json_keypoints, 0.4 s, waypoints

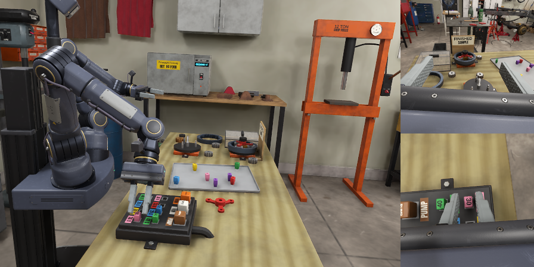R 342 -552 71, -11 -60 -80, -98 18 0, 27. L 361 271 265, 94 -34 -7, -35 -94 -6, 110. Base. Camera 411 -1292 472, 11 96 -25, 99 -10 5
{"right": {"points": [355.0, -480.5, 166.2, 365.1, -556.1, 70.7, 319.3, -547.9, 70.7]}, "left": {"points": [248.2, 312.6, 273.7, 337.9, 210.6, 261.4, 383.1, 332.2, 268.9]}, "base": [0.0, 0.0, 0.000]}

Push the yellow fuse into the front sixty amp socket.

{"right": {"points": [379.6, -407.5, 190.3, 394.9, -482.1, 94.6, 348.7, -477.1, 94.7]}, "left": {"points": [247.9, 313.0, 273.6, 337.7, 211.0, 261.4, 382.9, 332.6, 268.9]}, "base": [0.0, -0.1, 0.000]}
